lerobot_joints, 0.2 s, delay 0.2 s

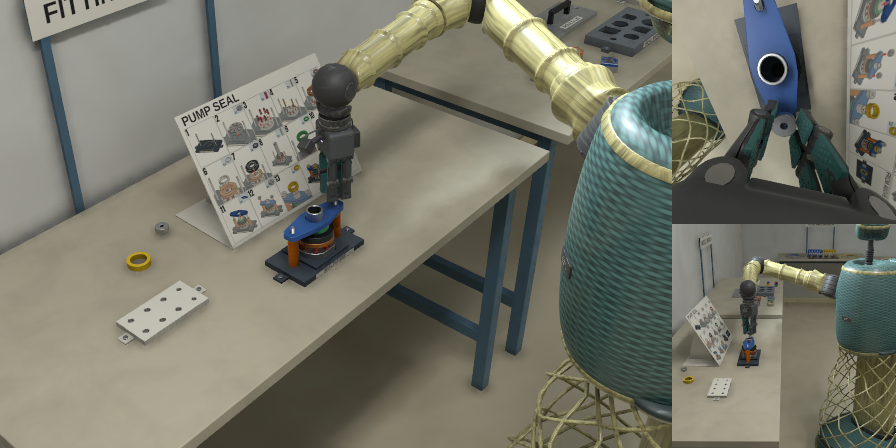R joints 117 68 65 123 99 85 -149, 597 -330 137, -1 0 -100, 37 -93 -1, 27. Torso joints 620. Base. Camera 583 1157 1112, 1 -81 -58, -100 -1 0
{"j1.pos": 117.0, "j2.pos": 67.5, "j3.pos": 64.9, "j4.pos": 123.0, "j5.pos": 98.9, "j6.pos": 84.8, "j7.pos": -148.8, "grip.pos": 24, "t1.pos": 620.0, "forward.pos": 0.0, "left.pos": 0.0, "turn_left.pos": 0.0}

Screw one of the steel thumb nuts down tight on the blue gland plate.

{"j1.pos": 116.5, "j2.pos": 67.6, "j3.pos": 64.4, "j4.pos": 123.2, "j5.pos": 98.3, "j6.pos": 84.1, "j7.pos": -148.7, "grip.pos": 17, "t1.pos": 620.0, "forward.pos": 0.3, "left.pos": 0.0, "turn_left.pos": 0.0}
